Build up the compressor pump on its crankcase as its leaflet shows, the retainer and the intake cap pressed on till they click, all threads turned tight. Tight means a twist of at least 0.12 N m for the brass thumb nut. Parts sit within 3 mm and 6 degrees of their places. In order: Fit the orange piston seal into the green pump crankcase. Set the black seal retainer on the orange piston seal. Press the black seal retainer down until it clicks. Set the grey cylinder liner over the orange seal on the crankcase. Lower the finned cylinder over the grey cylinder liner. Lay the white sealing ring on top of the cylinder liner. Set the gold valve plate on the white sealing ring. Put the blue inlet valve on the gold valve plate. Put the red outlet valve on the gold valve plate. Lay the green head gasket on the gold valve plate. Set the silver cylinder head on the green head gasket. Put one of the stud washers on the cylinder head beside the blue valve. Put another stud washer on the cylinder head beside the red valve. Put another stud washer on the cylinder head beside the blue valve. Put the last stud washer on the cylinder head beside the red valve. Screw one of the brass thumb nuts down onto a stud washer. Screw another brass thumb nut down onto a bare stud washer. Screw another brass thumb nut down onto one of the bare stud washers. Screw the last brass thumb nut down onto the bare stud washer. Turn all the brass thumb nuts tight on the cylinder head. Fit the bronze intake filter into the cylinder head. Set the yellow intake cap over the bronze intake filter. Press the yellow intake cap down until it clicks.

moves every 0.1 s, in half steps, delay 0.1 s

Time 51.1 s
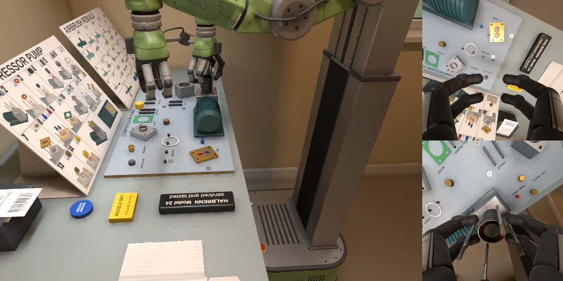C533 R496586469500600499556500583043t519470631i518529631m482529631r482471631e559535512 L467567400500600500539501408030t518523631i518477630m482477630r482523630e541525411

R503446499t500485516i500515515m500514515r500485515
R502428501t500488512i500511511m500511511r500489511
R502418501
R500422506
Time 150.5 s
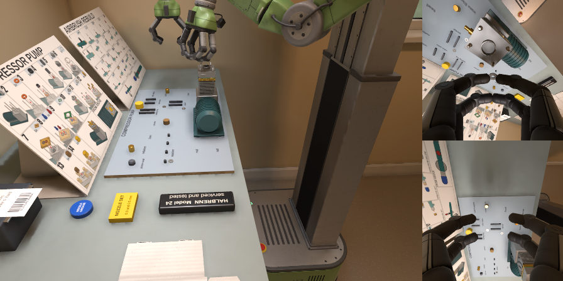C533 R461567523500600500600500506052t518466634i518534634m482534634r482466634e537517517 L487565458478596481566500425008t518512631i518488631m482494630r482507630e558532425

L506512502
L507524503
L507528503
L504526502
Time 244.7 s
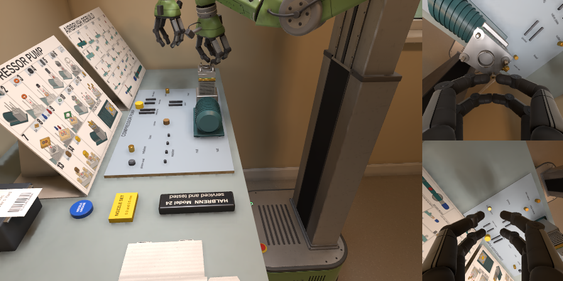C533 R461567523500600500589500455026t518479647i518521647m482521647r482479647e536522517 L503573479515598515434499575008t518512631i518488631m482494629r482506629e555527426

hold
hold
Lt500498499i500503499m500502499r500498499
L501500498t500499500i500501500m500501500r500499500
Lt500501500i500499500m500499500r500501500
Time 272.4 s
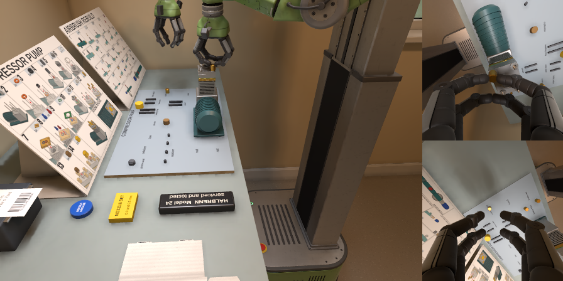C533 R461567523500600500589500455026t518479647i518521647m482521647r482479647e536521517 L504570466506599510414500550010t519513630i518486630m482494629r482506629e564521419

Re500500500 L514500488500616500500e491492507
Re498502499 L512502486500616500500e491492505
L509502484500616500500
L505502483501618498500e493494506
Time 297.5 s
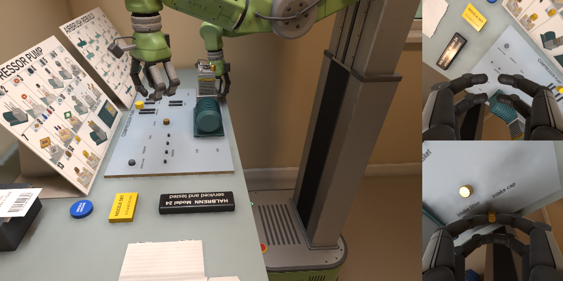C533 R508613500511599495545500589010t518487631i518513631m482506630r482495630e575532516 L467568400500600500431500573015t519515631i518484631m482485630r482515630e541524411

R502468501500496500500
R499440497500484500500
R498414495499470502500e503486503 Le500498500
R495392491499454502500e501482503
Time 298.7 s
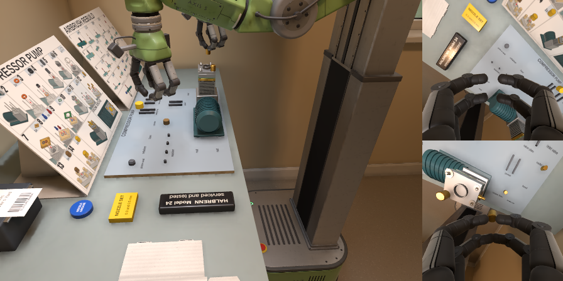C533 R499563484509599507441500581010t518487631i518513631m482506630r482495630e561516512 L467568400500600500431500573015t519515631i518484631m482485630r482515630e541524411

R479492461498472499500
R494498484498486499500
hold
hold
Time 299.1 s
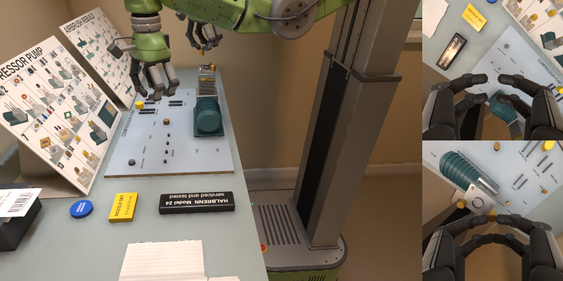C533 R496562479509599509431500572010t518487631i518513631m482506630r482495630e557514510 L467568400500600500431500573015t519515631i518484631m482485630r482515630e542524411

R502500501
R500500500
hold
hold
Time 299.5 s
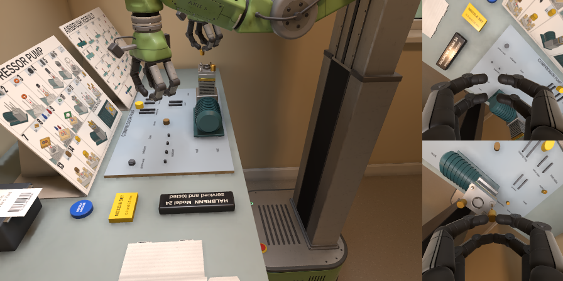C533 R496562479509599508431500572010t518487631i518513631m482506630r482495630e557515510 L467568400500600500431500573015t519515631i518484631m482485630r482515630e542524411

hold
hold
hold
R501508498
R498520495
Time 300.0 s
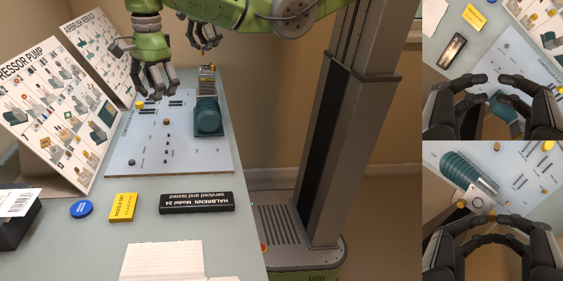C533 R496562479509599508431500572010t518487631i518513631m482506630r482495630e556515510 L467568400500600500431500573015t519515631i518484631m482485630r482515630e542524411

R498528495
R499530497
R502524501
R502516501e500522500
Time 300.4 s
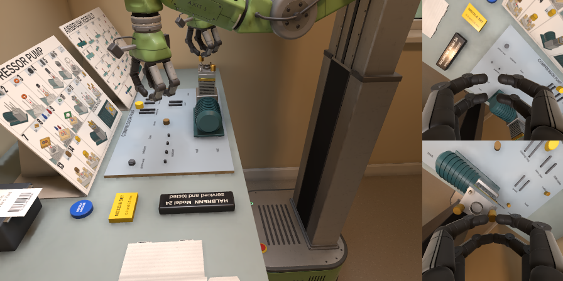C533 R495568478509599508431500572010t518487631i518513631m482506630r482495630e556519510 L467568400500600500431500573015t519515631i518484631m482485630r482515630e542524411

R504510502e500518500
Rt500506496i500492496e500508500
hold
hold
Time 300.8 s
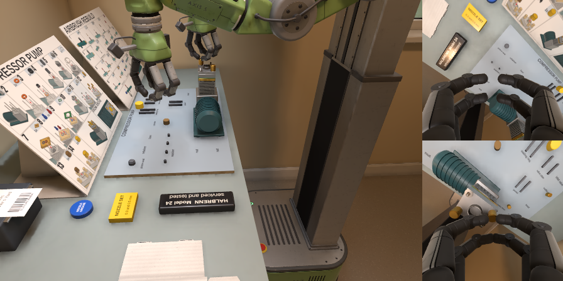C533 R495569478509599508431500572010t518487631i518513631m482506630r482495630e556521510 L467568400500600500432500573015t519515631i518484631m482485630r482515630e541525411

R506500496500550500500e498500499
R509500489500598500500e498504499
R508502486500620500500e497508501
R504500484500622500500e499510502
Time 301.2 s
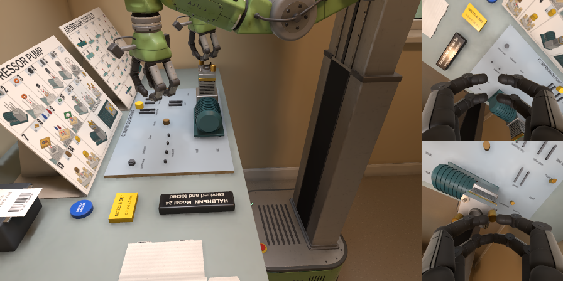C533 R496569476511599504469500595010t518487631i518513631m482506630r482495630e556522510 L467568400500600500431500573015t519515631i518484631m482485630r482515630e541525411

R502500484500622500500e503508503
R498500484500622500500
R494500484500622500500
R490500487500622500500
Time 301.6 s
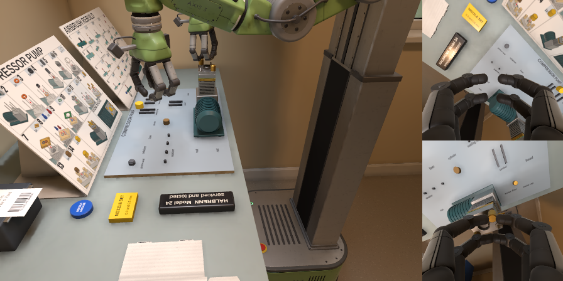C533 R495569473510599494553500585010t518487631i518513631m482506630r482495630e556526510 L467568400500600500431500573015t519515631i518484631m482485630r482515630e541525411

R489500491498622499500
R486500492498622499500
R484500496500620500500e502528501 Le498498499
R485500500500622500500
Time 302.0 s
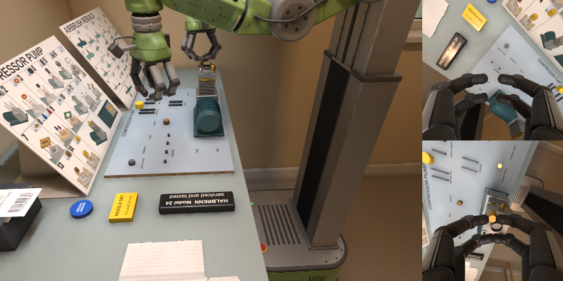C533 R492569471502599488599500513010t518487631i518513631m482506630r482495630e557534510 L467568400500600500431500573015t519515631i518484631m482485630r482515630e541525411

R485500505500622500500
R486500507500622500500
R489500511500622500500
R490500513500620500500e501508498
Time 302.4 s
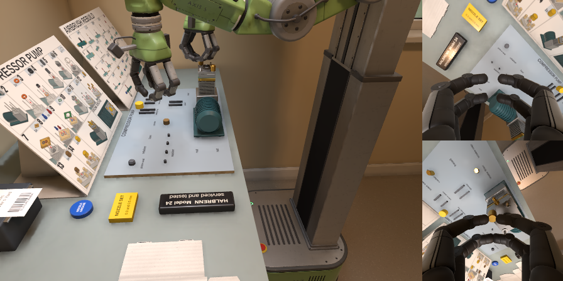C533 R489569472492599491574500432010t518487631i518513631m482506630r482495630e556539510 L467568400500600500431500573015t519515631i518484631m482485630r482515630e541525411

R493500517500620500500e501498498
R497500518500622500500e499494497
R501500518500622500500e501486498 Le500502500
R506500518500622500500
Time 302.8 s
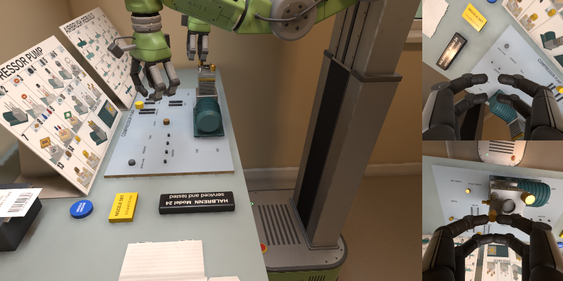C533 R487569475488599500495500400010t518487631i518513631m482506630r482495630e556537510 L467568400500600500431500573015t519515631i518484631m482485630r482515630e541525411

R508500516500622500500
R511500515500622500500
R514500512500622500500
R518500510500620500500
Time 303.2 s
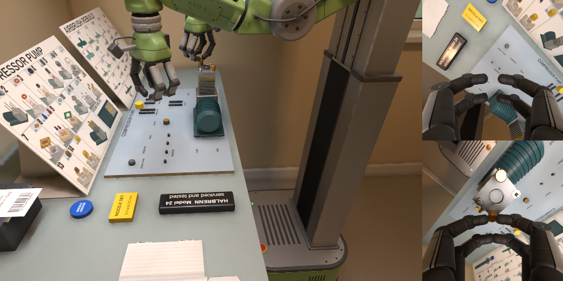C533 R489569478493599509420500440010t518487631i518513631m482506630r482495630e555536509 L467568400500600500431500573015t519515631i518484631m482485630r482515630e541525411

R519500506500620500500
R518500503500612500500
R514500504500572500500
R507500503502530501500
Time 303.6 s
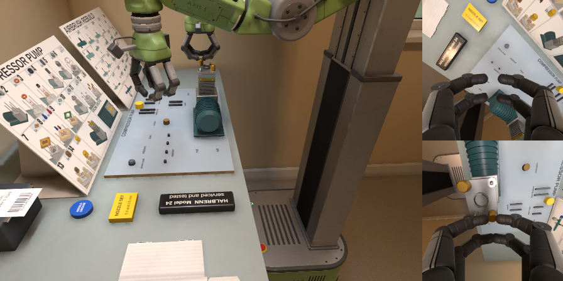C533 R492569479502599512401500517010t518487631i518513631m482506630r482495630e555530509 L467568400500600500431500573015t519515631i518484631m482485630r482515630e541525411

hold
hold
R501498503t500504497i500493497m500494497r500506497
R501496503498498499500t500501499i500498499m500498499r500502499
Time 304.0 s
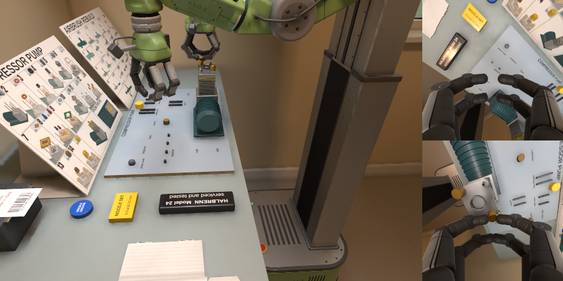C533 R493569479503599512403500523010t518487631i518513631m482506630r482495630e555529509 L467568400500600500431500573015t519515631i518484631m482485630r482515630e541525411

R501494503500496500500t500499500i500501500m500501500r500499500
R501494503500486500500t500499500i500502500r500499500
R496496500500448500500t500498500i500503500m500502500r500498500
R489498500500410500500t500497500i500504500m500507500r500492500
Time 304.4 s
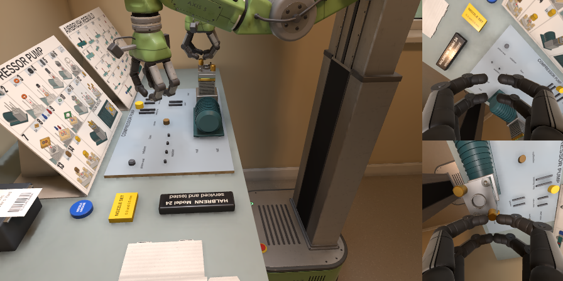C533 R492569480501599512400500507012t519486631i518514631m482508631r482493631e555529509 L467568400500600500431500573015t519515631i518484631m482485630r482515630e541525411

R486498496500390500500t500499500i500501500
R487498495500384500500
R488498493500384500500
R489500489500386500500i500499500
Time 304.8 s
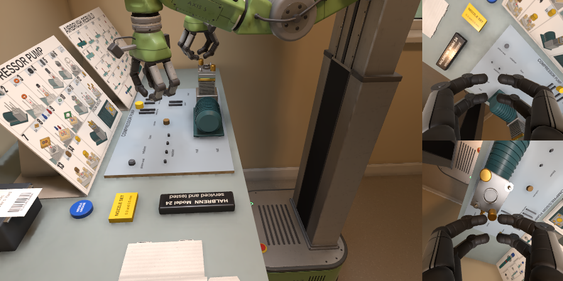C533 R489569478492599509427501432015t519485631i518516631m482514631r482486631e557529510 L467568400500600500431500573015t519515631i518484631m482485630r482515630e541525411

R493500486498386499500
R497500486498386499500
R500498485499386502500
R502498486499384502500
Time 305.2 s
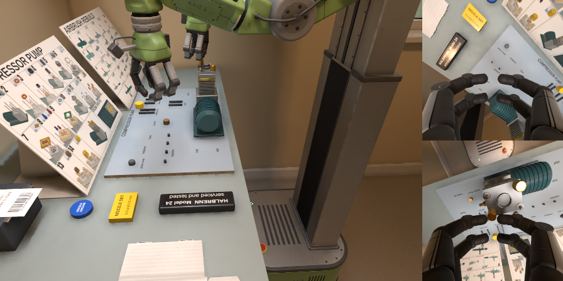C533 R487569475488599500501500400014t519485631i518515631m482514631r482485631e559528511 L467568400500600500431500573015t519515631i518484631m482485630r482515630e541525411

R506498485500384500500
R510500487500386500500
R514500488500386500500
R515498491500384500500
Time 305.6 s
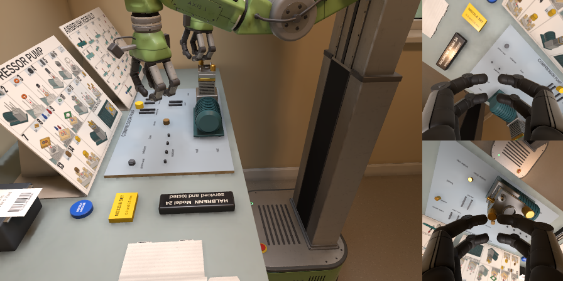C533 R489569472492599491574500433014t519485631i518515631m482514631r482485631e560526512 L467568400500600500431500573015t519515631i518484631m482485630r482515630e541525411

R516498494500384500500
R517498496500384500500
R520500500500386500500e493492497
R518500503500386500500e491498496
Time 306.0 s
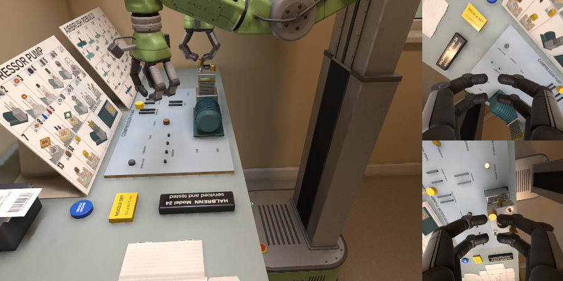C533 R492569471501599488600500510014t519485631i518515631m482514631r482485631e559522512 L467568400500600500431500573015t519515631i518484631m482485630r482515630e541525411

R517498507500384500500e489496495 Le498502499
R516498509500384500500e489490495 Le498502499
R514500512500384500500
R512500514500384500500e492492494
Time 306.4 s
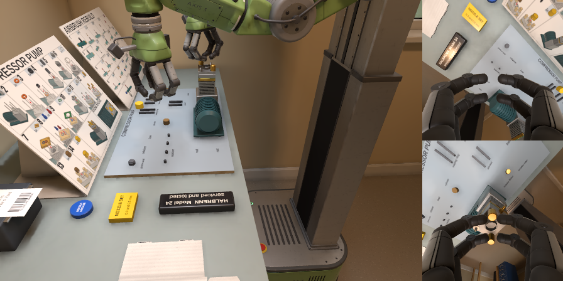C533 R495569472510599493560500580014t519485631i518515631m482514631r482485631e557520511 L467568400500600500431500573015t519515631i518484631m482485630r482515630e541526411

R508498516500384500500e492500494
R504498517500384500500e492502494
R499498517500384500500e495496496
R498502516500384500500e499490497 Le498502499
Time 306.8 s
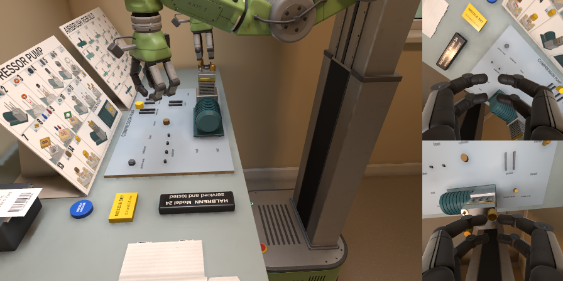C533 R496569476512599502481500598014t519485631i518515631m482514631r482485631e556520510 L467568400500600500431500573015t519515631i518484631m482485630r482515630e541526411

R496504516500384500500e501490498
R495504513500392500500
R497502507500430500500
R498500504500472500500
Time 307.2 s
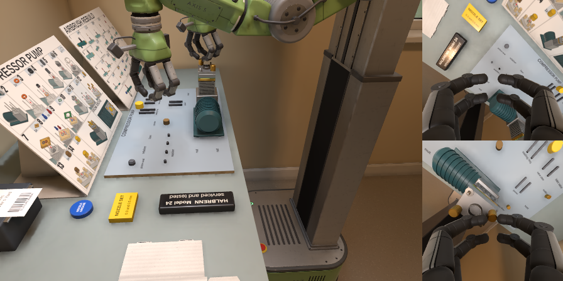C533 R495569479507599509421500562014t519485631i518515631m482514631r482485631e557517510 L467568400500600500431500573015t519515631i518484631m482485630r482515630e541526411

hold
hold
R503498499500504500500t500503500i500497500m500497500r500503500
R503498499500506500500t500505500i500495500m500495500r500506500
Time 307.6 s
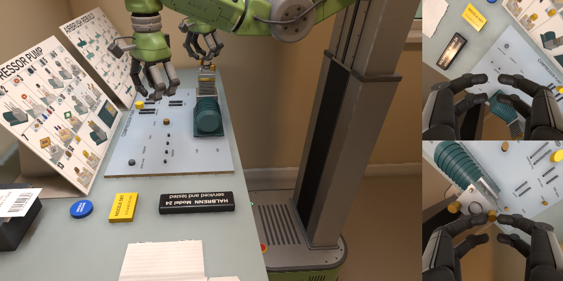C533 R494570479507599510420500561013t519485631i518514631m482514631r482486631e557517510 L467568400500600500431500573015t519515631i518484631m482485630r482515630e541526411

R504498500500506500500t500505500i500495500m500495500
R504500502500508500500t500499500i500499500m500494500r500506500
R504502500500516500500t500499499m500494500r500506500
R504502500500524500500m500495500
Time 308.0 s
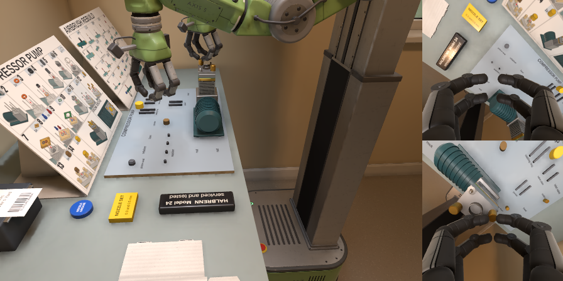C533 R495569478508599509425500566010t519487631i518513631m482508631r482493631e557518510 L467568400500600500431500573015t519515631i518484631m482485630r482515630e541526411

R508500497500542500500t500503499i500495498m500498498r500502498
R509500495500562500500t500505498i500493497m500496496r500504496
R508500490500586500500 Le500494500
R508500486500604500500t500506497i500491495m500495496r500505496
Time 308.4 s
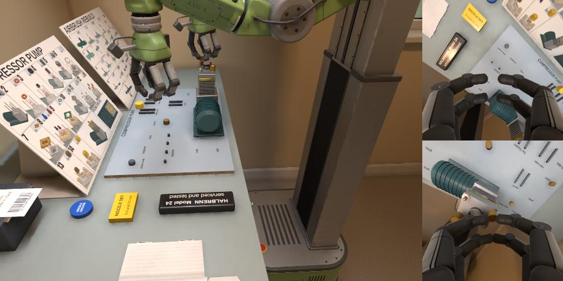C533 R496569477511599505460500591010t518487631i518513631m482506630r482494630e556520510 L467568400500600500431500573015t519515631i518484631m482485630r482515630e541526411

R504500484500614500500i500490495m500494497r500506497e499520502
R502500484500616500500t500507496i500489494r500507496e503512503
R498500484500616500500m500493496e505508504
R495500485500616500500
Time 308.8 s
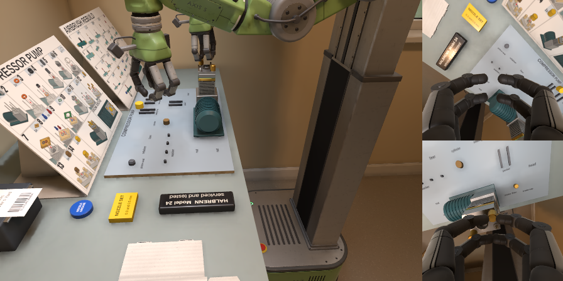C533 R496569473511599495540500592010t518487631i518513631m482506630r482494630e556523510 L467568400500600500431500573015t519515631i518484631m482485630r482515630e541526411

R492500488500616500500
R489500489500616500500
R488500493500618500500
R486500496500618500500
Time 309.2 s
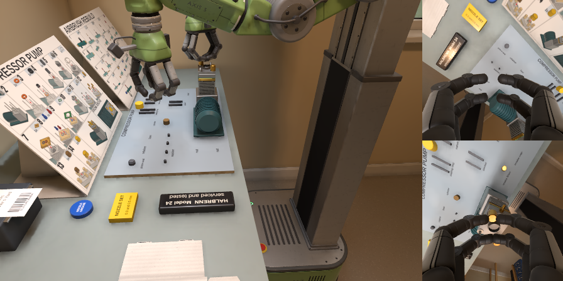C533 R493569471504599488595500532010t519487631i518513631m482506630r482494630e557531510 L467568400500600500431500573015t519515631i518484631m482485630r482515630e541526411

R486500498500616500500
R486500503500616500500
R487500505500616500500
R488500508500618500500
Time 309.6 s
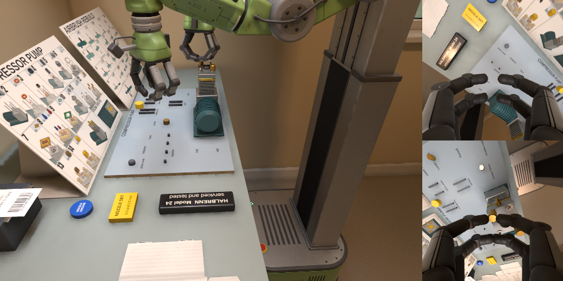C533 R489569471494599489587500451010t519487631i518513631m482506630r482494630e557537510 L467568400500600500431500573015t519515631i518484631m482485630r482515630e541526411

R491500511500618500500
R492500514500618500500e499508497
R496500516500616500500e499500497
R498500516500616500500e501490498 Le498502499
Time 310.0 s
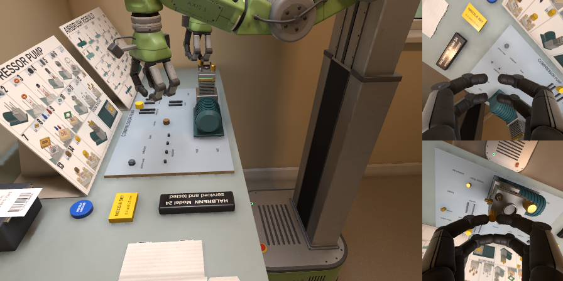C533 R487569474488599497521500402010t519487631i518513631m482506630r482494630e556539510 L467568400500600500431500573015t519515631i518484631m482485630r482515630e541526411

R502500516500618500500
R506502516500616500500
R509500515500616500500
R512500514500616500500
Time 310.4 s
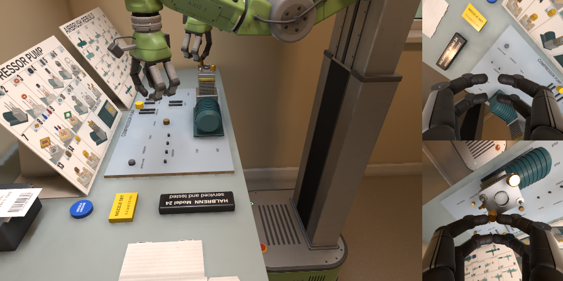C533 R488570478490599507441500419010t519487631i518513631m482506630r482494630e555538509 L467568400500600500431500573015t519515631i518484631m482485630r482515630e541526411

R515502511500618500500
R516500509502618501500
R517500505500616500500
R516502502500608500500
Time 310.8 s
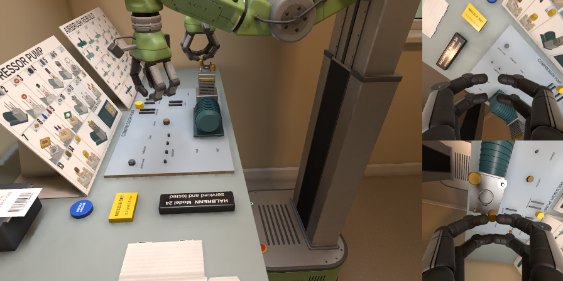C533 R491570479499599512400500490010t518487631i518513631m482506630r482494630e555532509 L467568400500600500431500573015t519515631i518484631m482485630r482515630e541526411

R513502501500570500500
R506500500502528501500
hold
hold
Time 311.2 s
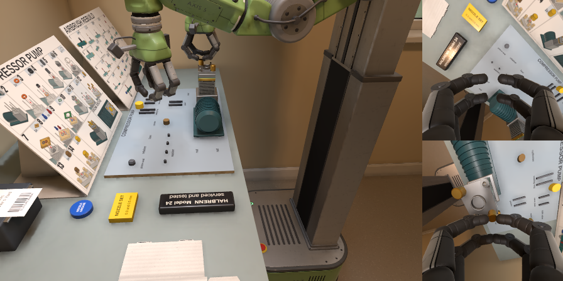C533 R493570479503599512402500522010t518487631i518513631m482506630r482494630e555530509 L467568400500600500431500573015t519515631i518484631m482485630r482515630e541526411

Rt500506497i500491496m500495497r500505497
R501498503500498500500t500502499i500497499m500498499r500502499
R501496503500496500500t500499500i500501500m500501500r500499500
R501496503500486500500t500498500
R495496502500448500500t500497500i500503500m500502500r500498500
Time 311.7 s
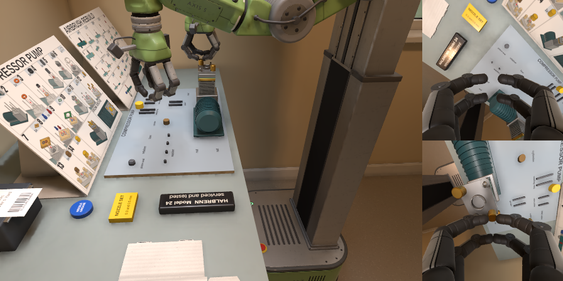C533 R492569479502599512402500518011t519486631i518513631m482507630r482493630e555529509 L467568400500600500431500573015t519515631i518484631m482485630r482515630e541526411

R489496500500410500500t500497500i500504500m500506500r500494500
R486498498499390502500t500499499i500501499m500507500r500493500
R487498495497386501500t500501499
R489500491500386500500m500503501
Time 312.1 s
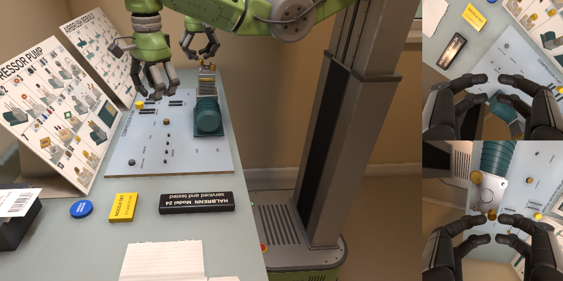C533 R489569479494599510415500448015t519484631i518516631m482513630r482487630e557530510 L467568400500600500431500573015t519515631i518484631m482485630r482515630e541526411

R491498490500384500500t500501500
R492498488500384500500
R495500487500386500500
R500500485500386500500
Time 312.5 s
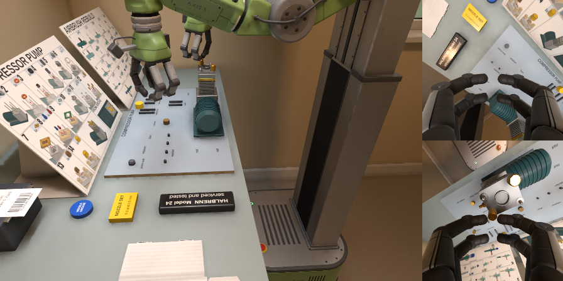C533 R487569476488599502481500402014t519485631i518515631m482515631r482486630e559529511 L467568400500600500431500573015t519515631i518484631m482485630r482515630e541526411

R504498484500386500500
R508498486500384500500
R508498486499384502500
R512500488500386500500
